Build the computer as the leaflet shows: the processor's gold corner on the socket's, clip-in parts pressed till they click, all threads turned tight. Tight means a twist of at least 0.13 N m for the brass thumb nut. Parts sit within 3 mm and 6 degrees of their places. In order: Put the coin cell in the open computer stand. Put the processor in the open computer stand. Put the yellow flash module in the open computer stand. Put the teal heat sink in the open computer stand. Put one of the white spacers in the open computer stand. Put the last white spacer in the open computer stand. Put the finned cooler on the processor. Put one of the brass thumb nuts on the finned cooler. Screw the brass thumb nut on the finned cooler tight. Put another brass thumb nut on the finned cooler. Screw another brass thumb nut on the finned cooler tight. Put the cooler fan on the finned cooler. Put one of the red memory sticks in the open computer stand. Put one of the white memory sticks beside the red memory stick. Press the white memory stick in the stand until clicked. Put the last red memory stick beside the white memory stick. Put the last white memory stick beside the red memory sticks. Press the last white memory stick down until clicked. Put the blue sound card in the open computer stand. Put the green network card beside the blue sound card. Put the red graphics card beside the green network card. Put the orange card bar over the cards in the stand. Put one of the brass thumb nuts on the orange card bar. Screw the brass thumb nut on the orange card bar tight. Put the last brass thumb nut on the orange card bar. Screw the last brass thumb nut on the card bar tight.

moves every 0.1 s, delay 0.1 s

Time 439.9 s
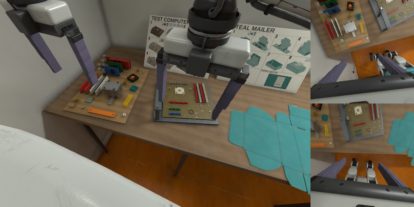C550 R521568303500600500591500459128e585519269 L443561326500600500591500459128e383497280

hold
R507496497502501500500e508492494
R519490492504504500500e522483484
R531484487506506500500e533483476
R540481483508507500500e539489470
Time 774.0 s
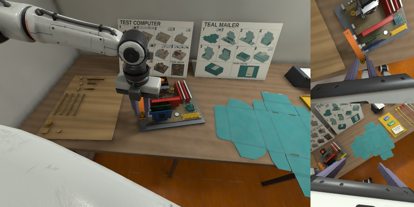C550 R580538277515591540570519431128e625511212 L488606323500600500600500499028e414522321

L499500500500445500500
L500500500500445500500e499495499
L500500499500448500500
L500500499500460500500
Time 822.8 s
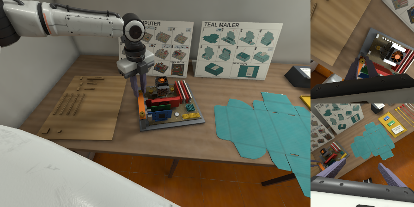C550 R580538277515591540570519431128e625511212 L483606351499600499574501567028e417523322

hold
L500500500500500500494
hold
L500500500500501500494
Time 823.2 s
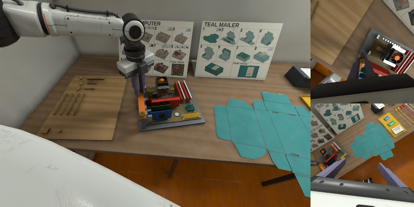C550 R580538277515591540570519431128e625511212 L483606351499600500574501567018e416523322

hold
L500500500500504500500
L500500500500524500500
L500500500500545500500e500500500
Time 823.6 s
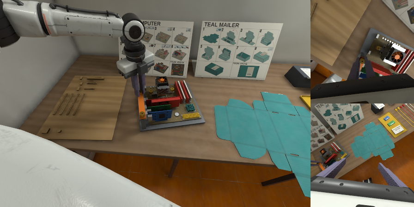C550 R580538277515591540570519431128e625511212 L484606351499600500584501555018e416524322

L500500500500555500500
L500500500500558500500
L500500500500558500500e499502500
L500500500500558500500
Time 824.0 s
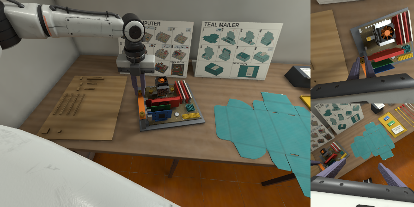C550 R580538277515591540570519431128e625511212 L484606351499600500599501484018e416525322

L500500500500558500500
L500500500500558500500e500500500
L499500500500557500500
L499500500500557500500
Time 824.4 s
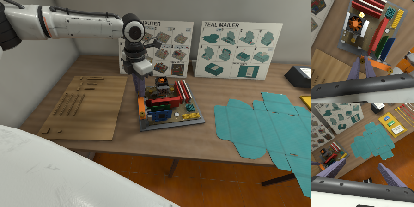C550 R580538277515591540570519431128e625511212 L484606351500600500552501415018e416525322

L499500500500558500500
L499500500500558500500e500500500
L499500500500558500500
L499500500500558500500
